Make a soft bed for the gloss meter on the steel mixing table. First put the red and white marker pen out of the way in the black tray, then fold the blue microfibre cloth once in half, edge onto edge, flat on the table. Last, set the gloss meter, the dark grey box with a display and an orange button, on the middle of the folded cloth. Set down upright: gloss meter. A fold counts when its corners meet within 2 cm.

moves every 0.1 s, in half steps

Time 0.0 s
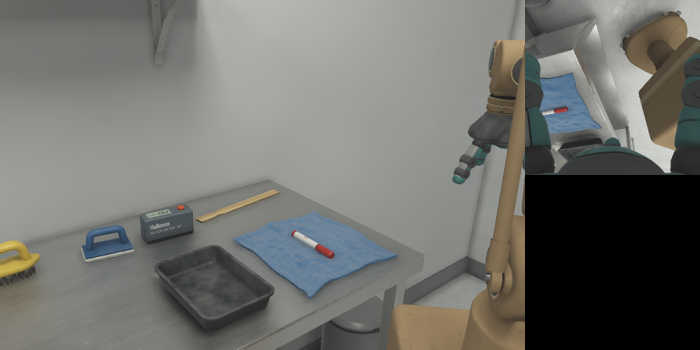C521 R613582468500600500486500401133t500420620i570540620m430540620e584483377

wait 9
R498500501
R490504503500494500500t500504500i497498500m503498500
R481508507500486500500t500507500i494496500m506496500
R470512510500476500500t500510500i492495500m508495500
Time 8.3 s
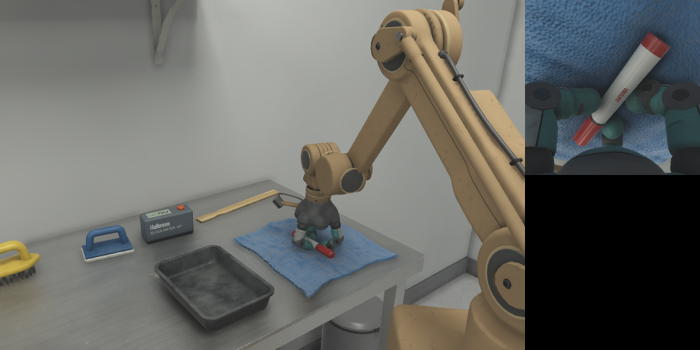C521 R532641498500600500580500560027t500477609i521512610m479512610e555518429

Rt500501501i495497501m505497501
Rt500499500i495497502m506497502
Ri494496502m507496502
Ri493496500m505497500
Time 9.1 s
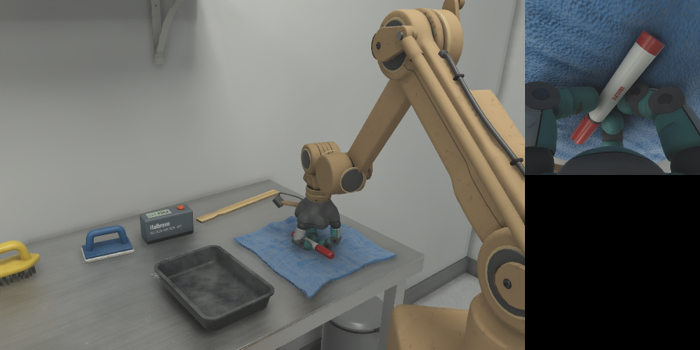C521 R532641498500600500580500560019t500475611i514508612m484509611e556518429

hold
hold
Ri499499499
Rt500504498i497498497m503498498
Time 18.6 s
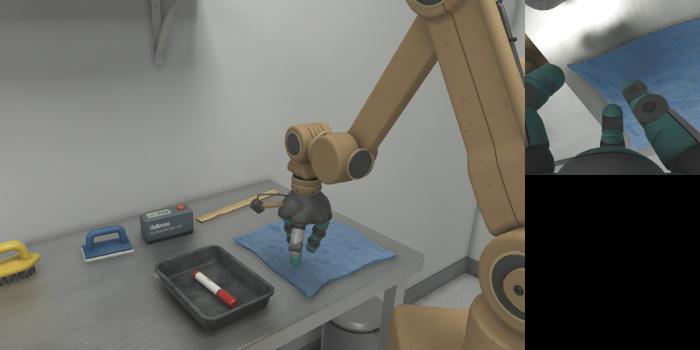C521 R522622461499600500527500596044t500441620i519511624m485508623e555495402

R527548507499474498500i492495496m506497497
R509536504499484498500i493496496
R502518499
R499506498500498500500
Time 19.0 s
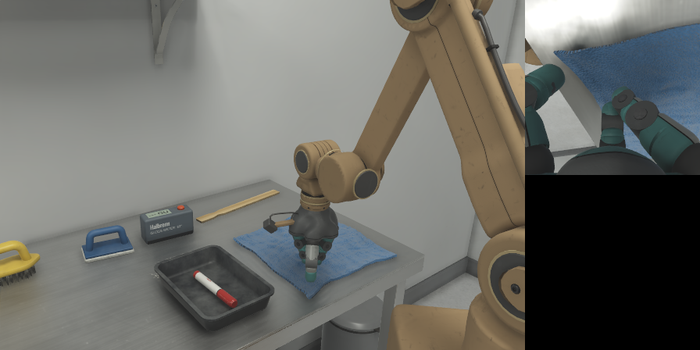C521 R525630462500600500513500599033t500441620i509505619m490506620e554499408

hold
hold
R500518500
R502536499500502500500
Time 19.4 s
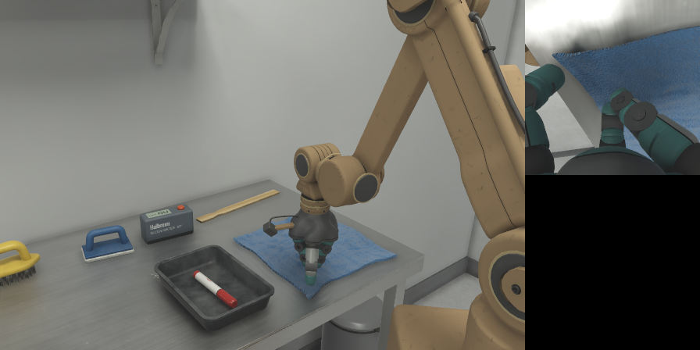C521 R525632462500600500514500599033t500441620i508505619m490506620e553500409

R502542499
R502536499
R500520500
R500506500
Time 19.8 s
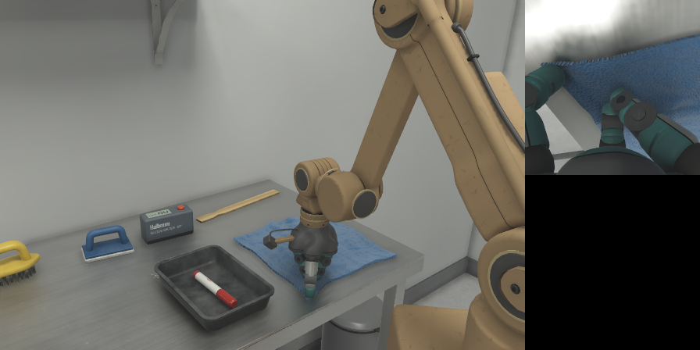C521 R526639462500600500514500599033t500441620i508505619m490506620e551505414

hold
hold
hold
R500502500
R500504500
R500504500
hold
hold
R499504498
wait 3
Rt500504500i498499499m504498498
Rt500505500i497498498m505497497
R500506500t500505500
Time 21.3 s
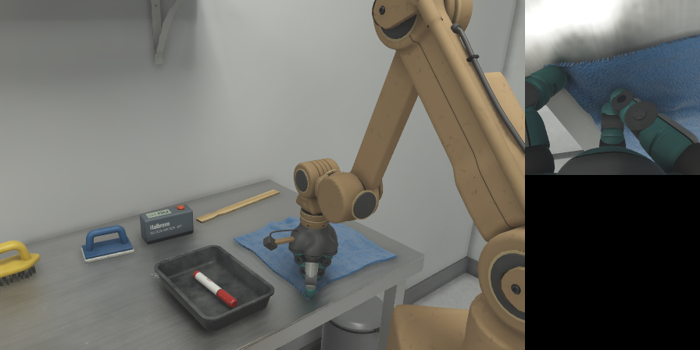C521 R526639462500600500514500599029t500444619i508505619m492505619e550506415

Rt500505500
Rt500505500m503498498
Rt500505500
Rt500505500
Rt500505500
Rt500505500m501500500
Rt500505500i499500500
Rt500505500
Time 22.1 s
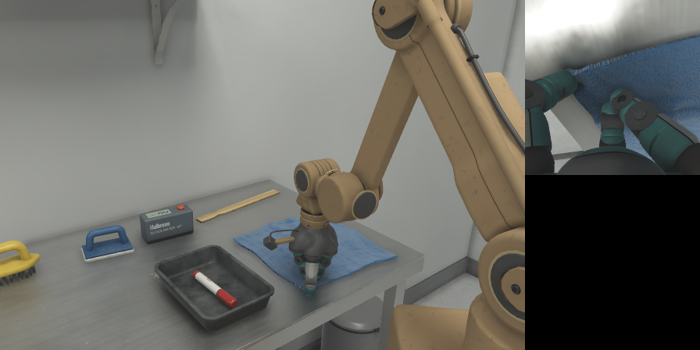C521 R526639462500600499514501599023t500453619i508505619m492505619e550506415

Rt500505500
R501504502t500505500
Rt500504500
Rt500504500
Rt500504501
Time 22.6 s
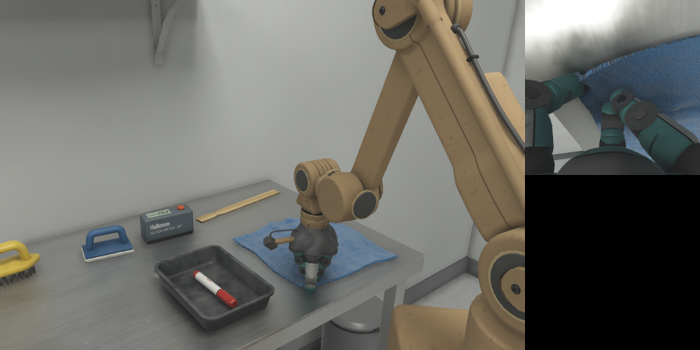C521 R526639462500600499514501599019t500460619i508505619m492505619e550506415

Rt500504501
Rt500504500
Rt500505500
Rt500505500
Rt500504500
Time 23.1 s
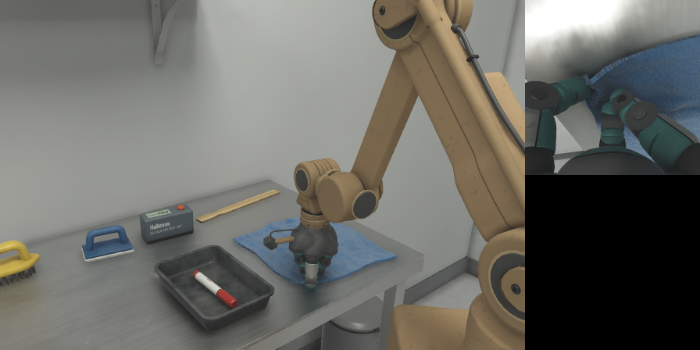C521 R526639462500600499514501599015t500466619i508505619m491505619e551506415

Rt500504500
Rt500504501
Rt500504501
Rt500504501
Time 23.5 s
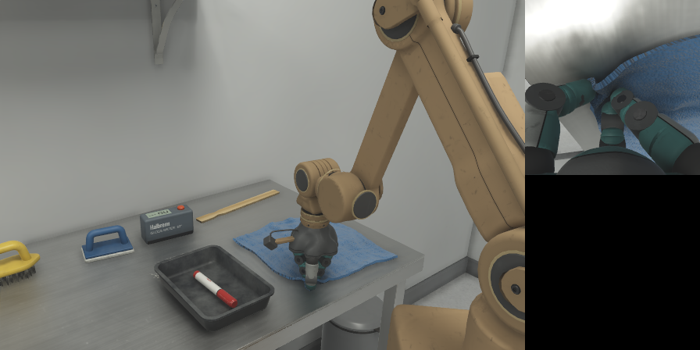C521 R526639462500600499514501599011t500471619i508505619m491505619e550506415

Rt500505500
Rt500505500
Rt500504500
Rt500504501
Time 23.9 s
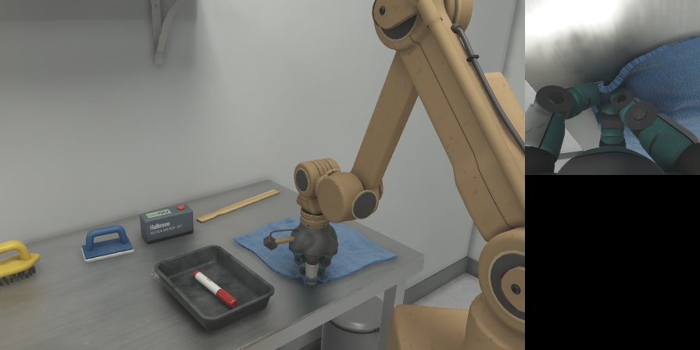C521 R526639462500600499514501599007t500478619i508505619m491505619e550506415

Rt500504501
Rt500504501
Rt500504501
Rt500504500
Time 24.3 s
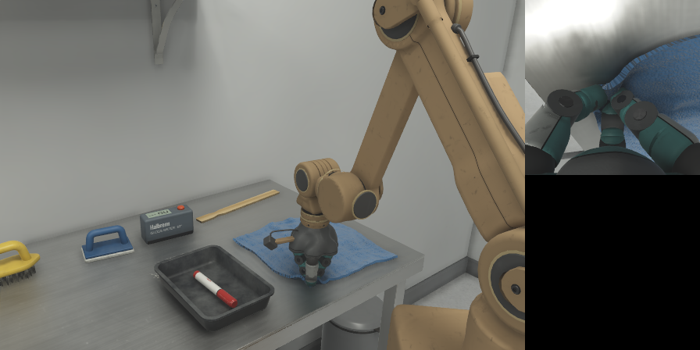C521 R526639462500600499514501599003t500484619i508505619m491505619e550506415

Rt500505501
Rt500501499i497498498m504498498
Rt500504497i492496495m508495495
Rt500505496i491495493m509495493
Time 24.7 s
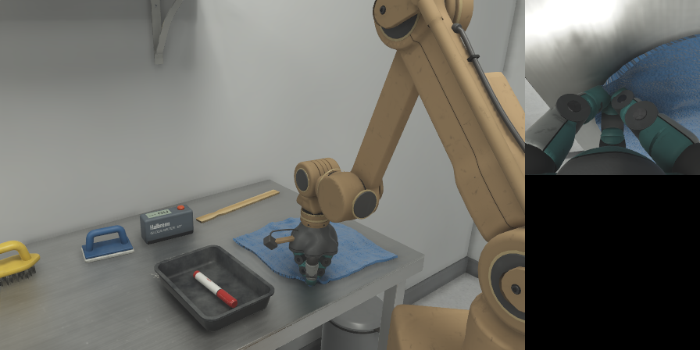C521 R526639462500600499514501599001t500486620i508505619m492505619e551506415

hold
hold
Rt500505497
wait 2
R499488513500496500500
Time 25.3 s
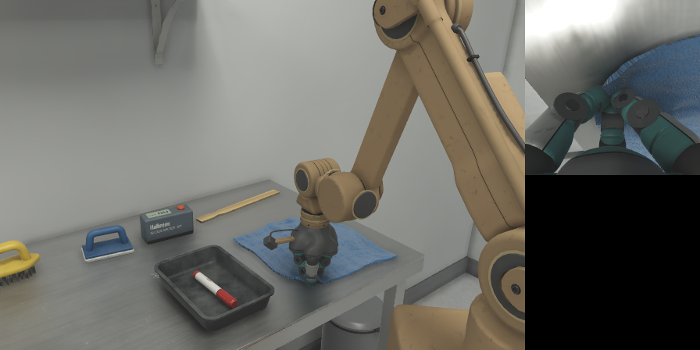C521 R526639462500600499514501599000t500486620i508505619m493504618e551506415

R499474527502490499500
R499458542502482499500
R497446551502476499500
R494448555502470499500
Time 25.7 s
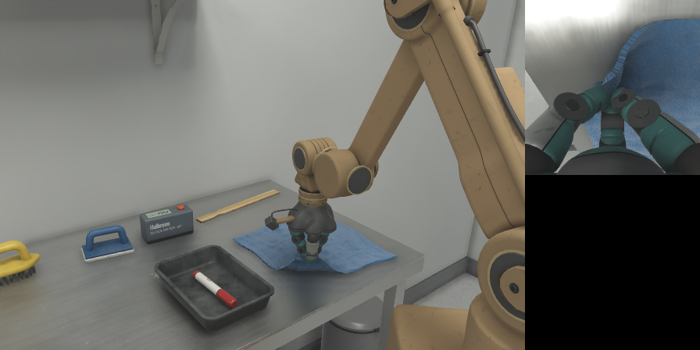C521 R525629472500600500500500600000t500486620i508505619m493504618e553502412

R490460555502466499500
R487472551500464500500
R488478547500462500500
R487484543501462502500
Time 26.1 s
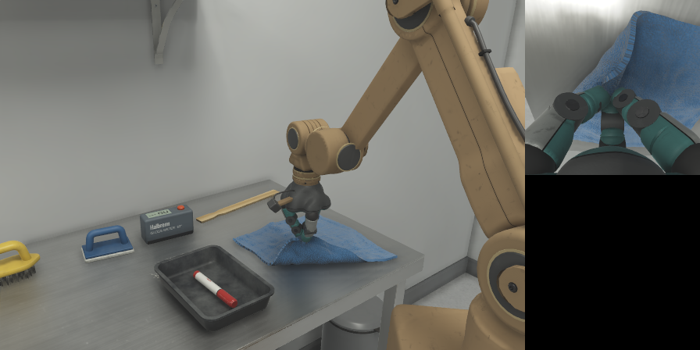C521 R522623482500600500473500596000t500486620i508505619m493504618e554502412

R486488539502462501500
R483492536502464499500
R480494534500464500500
R478496533500464500500
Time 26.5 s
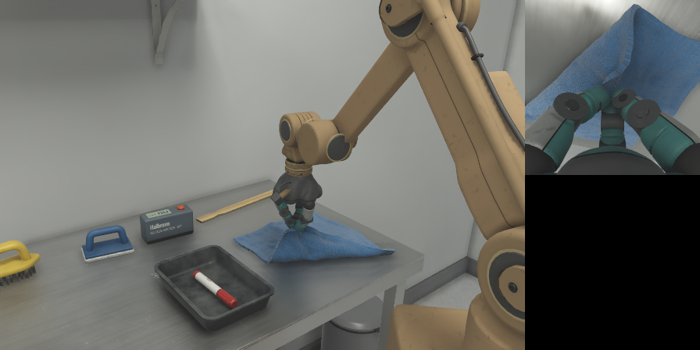C521 R518622490500600500448500585000t500486620i508505619m493504618e553505415

R475498531500464500500
R472500526500464500500
R471502524500462500500
R469504523502462499500
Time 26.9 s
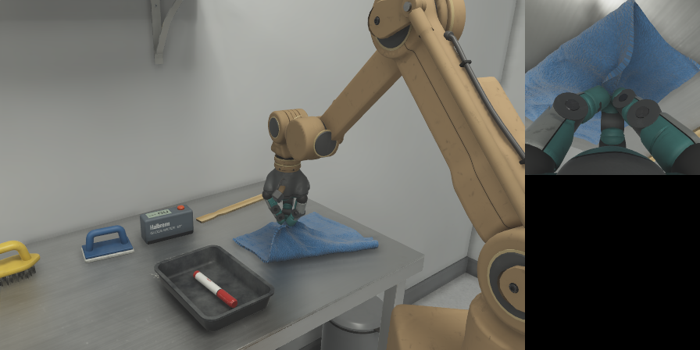C521 R512622496500600500426500567000t500486620i508505619m493504618e550509418

R466506521502464499500
R463508518500464500500
R463508518501464502500
R465508518501464502500
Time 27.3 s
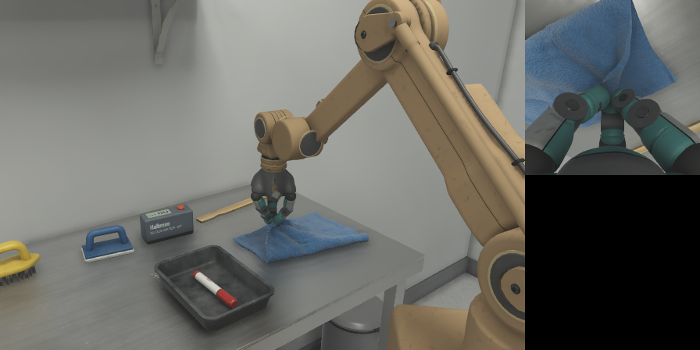C521 R505624500500600500411500545001t500486620i509505619m493504618e547514421

R467508515500466500500
R472508512500474500500
R479506508500482500500
R491502505500490500500
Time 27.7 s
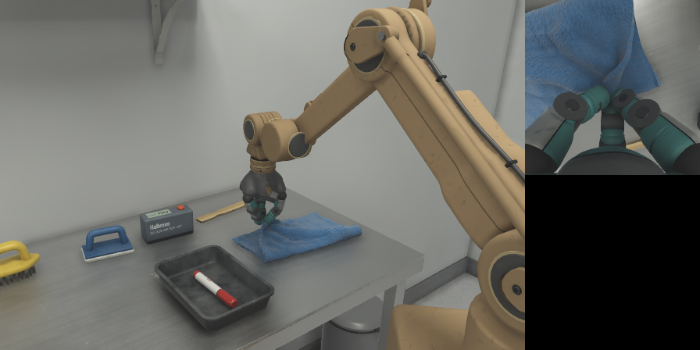C521 R500625502500600500405500530001t500486620i509505619m493504618e543518423

hold
hold
hold
hold
R486498495500492500500
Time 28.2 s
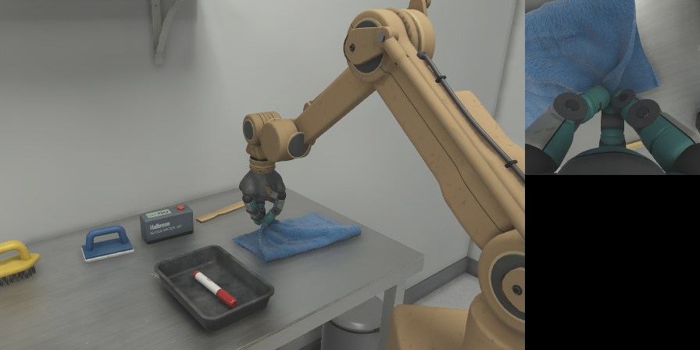C521 R499625502500600500404500528001t500486620i509505619m493504618e543518423

R472498495500484500500
R465498495500480500500
R470500496501482502500
R482500496501490502500
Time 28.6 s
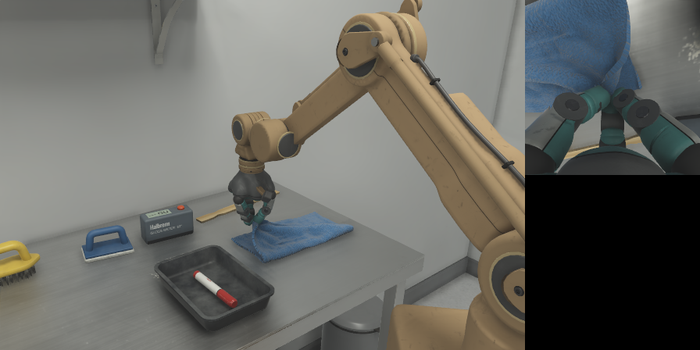C521 R492625501500600500401500515001t500486620i509505619m493504618e541519423

R493498498500496500500
hold
hold
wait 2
R499514502
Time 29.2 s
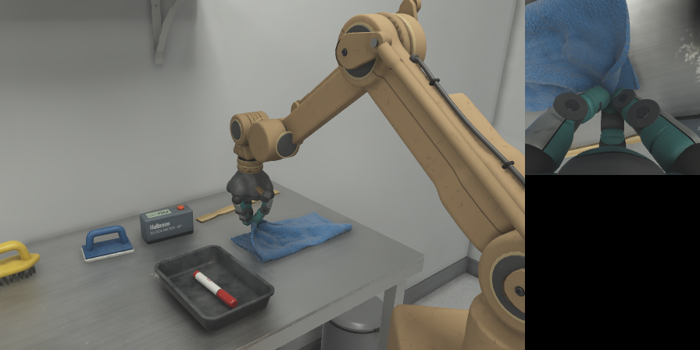C521 R492625501500600500401500514001t500486620i508505619m493504618e540520423

R497528503
R495536505
R495536505
R495532505
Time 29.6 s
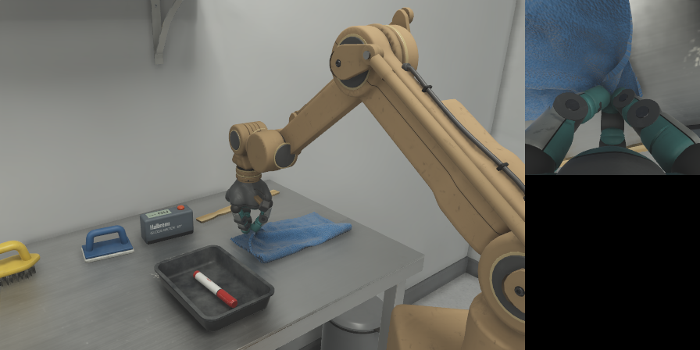C521 R491632502500600500401500514001t500486620i508505619m493504618e538524425

R497526503
R498516501
hold
hold
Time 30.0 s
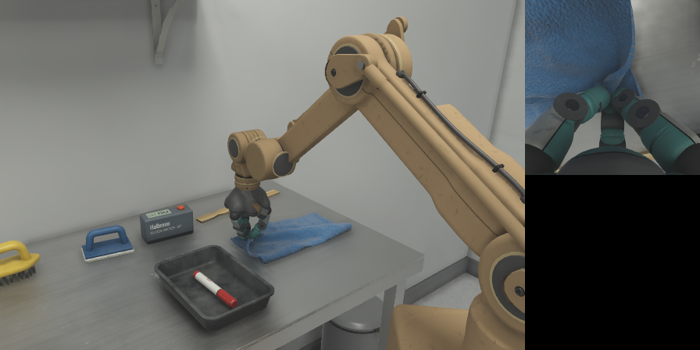C521 R491636503500600500401500514001t500486620i508505619m493504618e537527427

hold
Rt500502498i494497496m504498497
Rt500487502i508505502m491505503
Rt500474502i524514502m474515503
Rt500472501i530517500m469518501
Rt500483498m474515499
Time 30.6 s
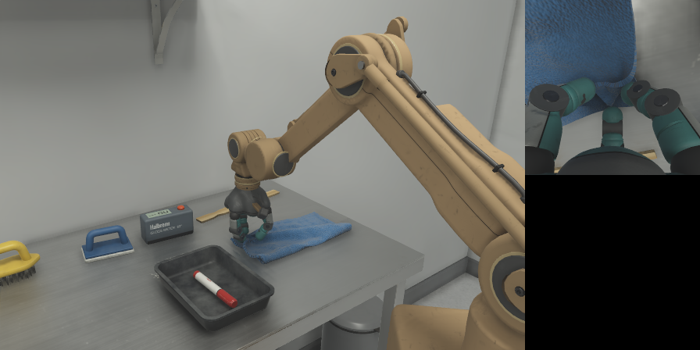C521 R491636503500600500401500514027t500470622i518511621m482510621e538527427

Rt500489498m483510498
hold
hold
Rm498501500
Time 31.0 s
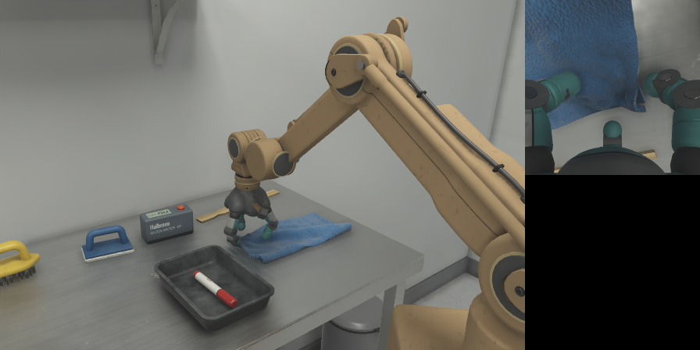C521 R491636503500600500401500514067t500455620i538522620m462522620e538527427

hold
hold
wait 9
R500494500
R500484500
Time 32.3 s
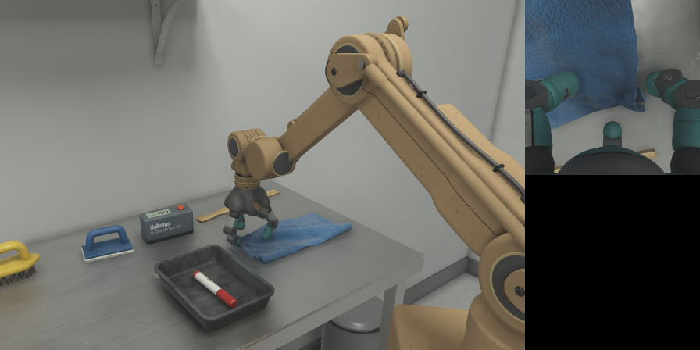C521 R491635503500600500401500514070t500454620i539523620m461523620e538527427

R502470499
R504456499
R508446498
R510444497
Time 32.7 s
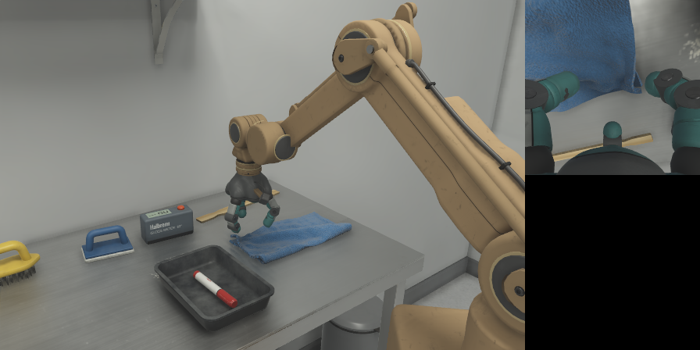C521 R492625503500600500401500514070t500454620i539523620m461523620e539522424

R510450499
R508462500
R506476498
hold
